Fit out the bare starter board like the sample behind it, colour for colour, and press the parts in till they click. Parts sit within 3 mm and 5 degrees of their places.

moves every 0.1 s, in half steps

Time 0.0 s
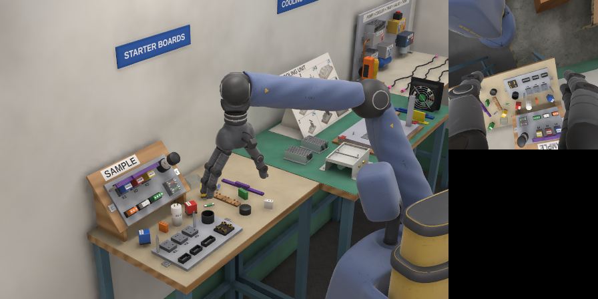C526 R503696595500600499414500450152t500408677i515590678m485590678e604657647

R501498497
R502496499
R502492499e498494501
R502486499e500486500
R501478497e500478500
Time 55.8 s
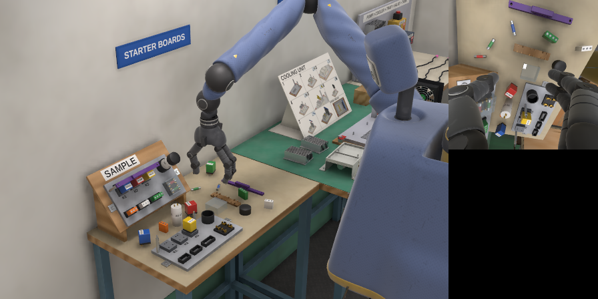C526 R483733680502600502591499458105t500435677i515563679m485563679e569595726

R457404573509440496500i500520499m500519499e517438443
R457410577510436493500t500487499i500511499e508448442
R457424577510436493500e495478467
R458446574509438492500t500496500m500502500e480514500
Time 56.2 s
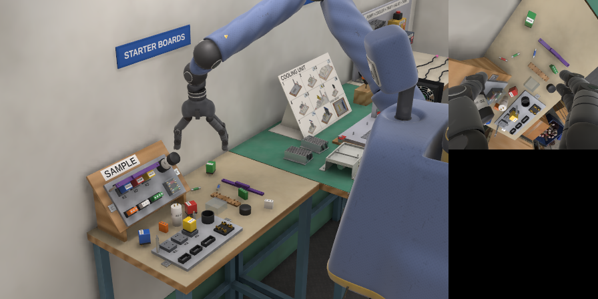C526 R474714697504599509600496502143t500416676i515582678m485581678e572585716

R464484565509446492500t500500501i500501500e468540522
R471520554508456492500t500501500e463546520
R479564537507468495500
R487594521506478498500e455566532
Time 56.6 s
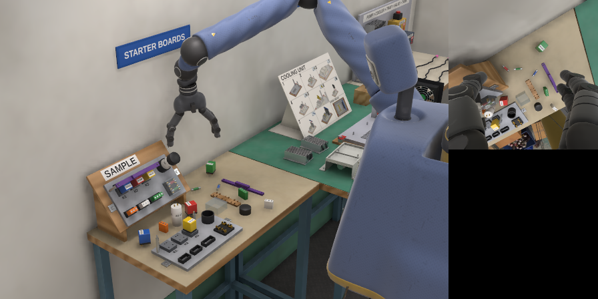C526 R468717709505599515594490533144t500416677i515583678m485583678e566592720

R493610509504488498500e455584547
R497614503e458584544
R497612497502498499500t500494499
R498600494
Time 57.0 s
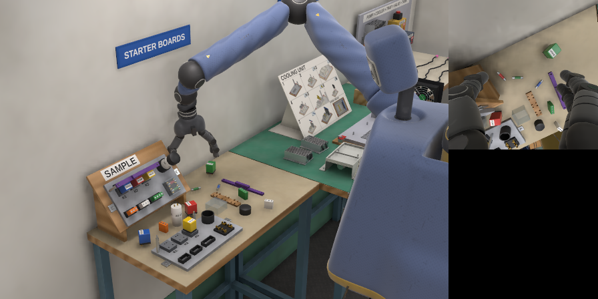C526 R467740711505599516592489538142t500418677i515583678m485583678e558607728

R499578492t500496499
R501556493t500498499e476548515
R502528495t500501500e487536516
hold
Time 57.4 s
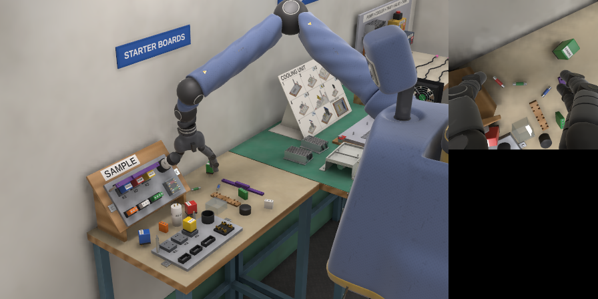C526 R467753710505599516591489539146t500414676i515583678m485583678e554616731

hold
R501498497
hold
hold
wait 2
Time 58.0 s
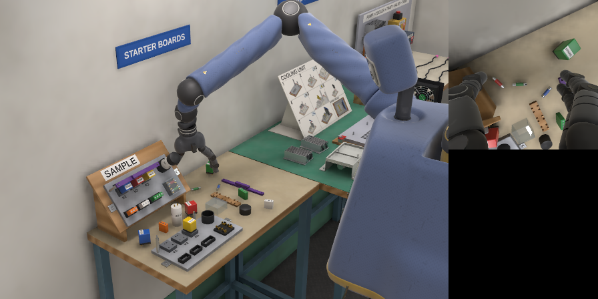C526 R467753711505598517591489539144t500416677i515583678m485583678e554616731

R502512499
R502528499
R504536498
R503530497502498499500
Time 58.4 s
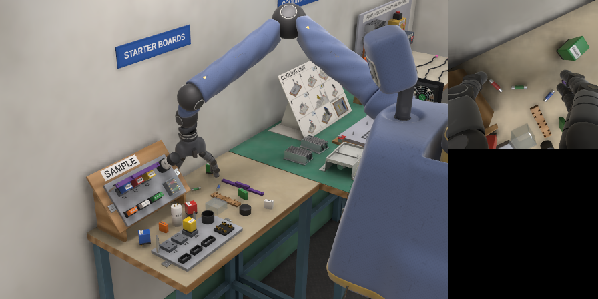C526 R467759711505598517591489539144t500416677i515583678m485583678e553619732

R510514493
R515502489501500497500
R521494489500500496500
R519494490500500496500
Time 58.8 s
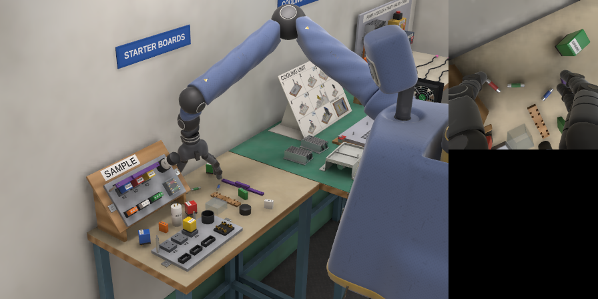C526 R470760709507598517591487539145t500416677i515583678m485583678e552620732

R519494490500500496500
R518494490501500493500
R517494489
R515496489500500496500
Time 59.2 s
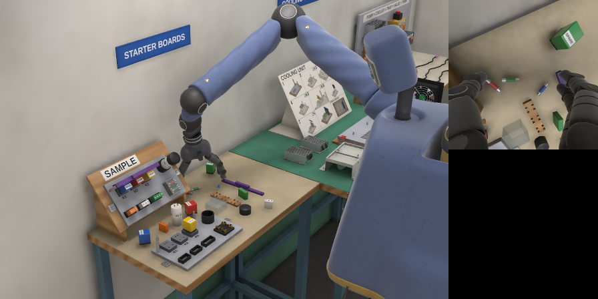C526 R474759708510598518591484539145t500416677i515583678m485583678e552619731

R510496493
hold
R501498497
hold
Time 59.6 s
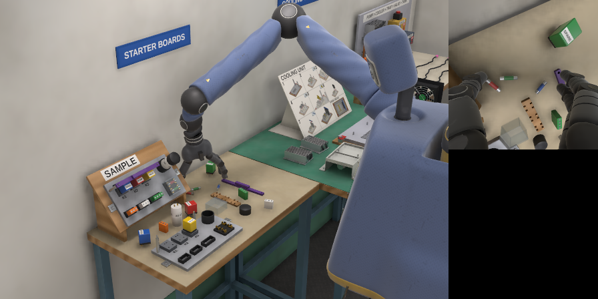C526 R475759707511598517590483539144t500416677i515583678m485583678e553619731

hold
R508496494501500497500
R516496491502500495500
R521496489501500493500
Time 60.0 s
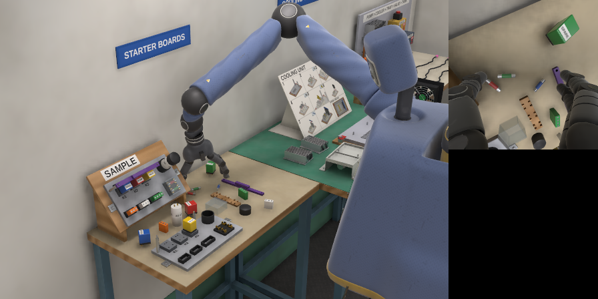C526 R477759707513598518590481539145t500415677i515583678m485583678e553618731

R521496489t500501500
R521496489500500496500
R519498490e498496496
R519498490t500501500
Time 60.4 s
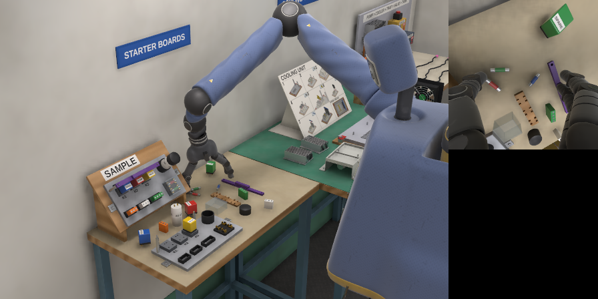C526 R481758705514597518590480539144t500416676i515583678m485583678e553617731

R521498489
R521498489
R521498489
R521498489
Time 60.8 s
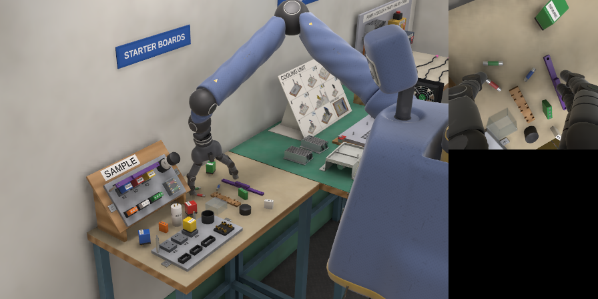C526 R485758703515597518590479539144t500416676i515583678m485583678e555616732

R521498489
R519498490t500501501
R516496491
R507490495
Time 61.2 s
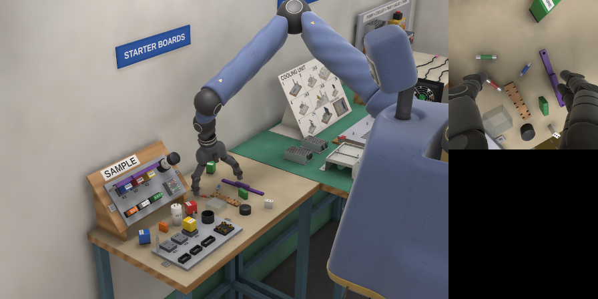C526 R489758702515597518590479539144t500416677i515583678m485583678e557616733

R497480499
R493464499
R497454497t500499499
R501458497
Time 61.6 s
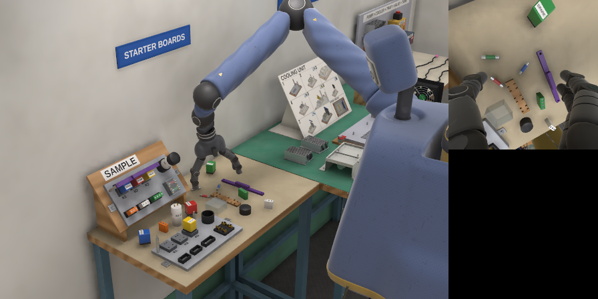C526 R488751702515597518590479539144t500416677i515583678m485583678e559612732

R502470499
R500482500
R499492498
hold
hold
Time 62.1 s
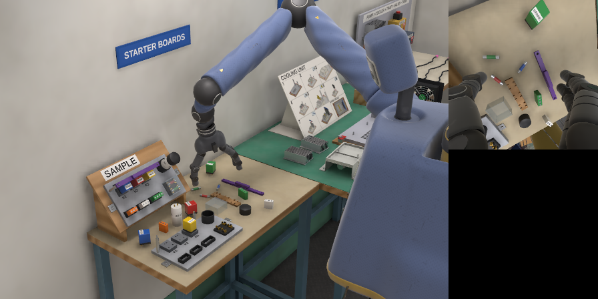C526 R488748702515597518590479539144t500416676i515583678m485583678e560610732

R501482497
R501464497e509480492
R500444496e516468487
R500432496
